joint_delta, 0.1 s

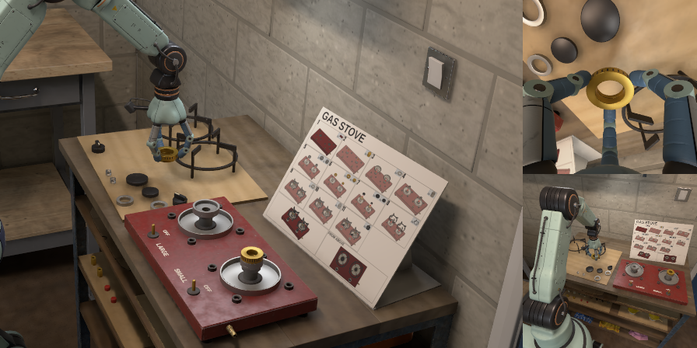R joints -5 25 101 -1 46 -28, 485 40 98, 1 0 -100, 84 55 1, 53, tips 0 -34 146, 29 18 146, -31 17 146. Torso joints 273. Base. Camera -149 -1677 988, 42 79 -46, 90 -44 7

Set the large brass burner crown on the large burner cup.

R546473494508534449485t500509497i488493496m512493496 B500500500
